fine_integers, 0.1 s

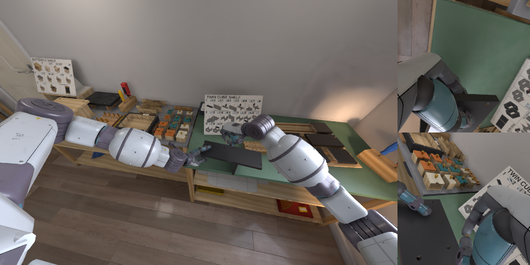R 653 -60 182, 7 5 -100, 77 63 9, 0, tips 24 46 132, 28 69 134, 9 55 79. L 618 43 122, 73 -68 -1, 1 0 100, 10, tips 21 -37 154, 29 -67 154, 6 -68 153. Base. Camera 132 14 753, 70 12 -71, 17 -99 0
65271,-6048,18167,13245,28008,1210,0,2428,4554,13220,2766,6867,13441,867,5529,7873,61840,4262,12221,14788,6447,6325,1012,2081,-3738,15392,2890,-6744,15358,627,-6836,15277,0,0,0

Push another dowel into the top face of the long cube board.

64866,-5496,17067,13161,28114,1271,0,2523,5046,13012,2843,6417,13234,868,5531,7863,61848,4228,12247,14796,6439,6337,0,2125,-5191,15001,2949,-5820,14973,665,-6423,15113,0,1,1
